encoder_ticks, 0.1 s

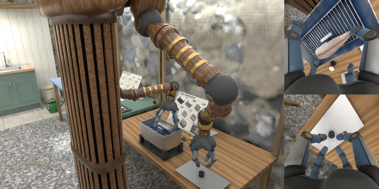R joints 98 64 -146 111 37 -57 48, 308 -425 108, 0 0 -100, 100 -8 0, 49, tips 0 -35 179, 35 0 179, 0 34 179, -34 0 179. L joints -64 7 34 92 6 -112 -55, 413 -48 172, -30 -1 -95, -3 100 0, 150, tips 0 89 179, 115 0 177, 0 -80 179, -123 0 175. Torso joints 712. Base. Camera -583 -957 862, 62 72 -32, 75 -66 -4
3166,2778,390,3308,2467,1395,2590,49,0,-35,179,35,0,179,0,34,179,-34,0,179,1316,2128,2431,3090,2120,774,1420,150,0,89,179,115,0,177,0,-80,179,-123,0,175,712,0,0,2048

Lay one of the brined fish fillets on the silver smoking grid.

3166,2778,390,3308,2467,1396,2590,49,0,-34,179,35,0,179,0,35,179,-34,0,179,1319,2129,2429,3074,2117,789,1413,135,0,74,180,116,0,177,1,-58,178,-129,0,171,712,0,0,2048
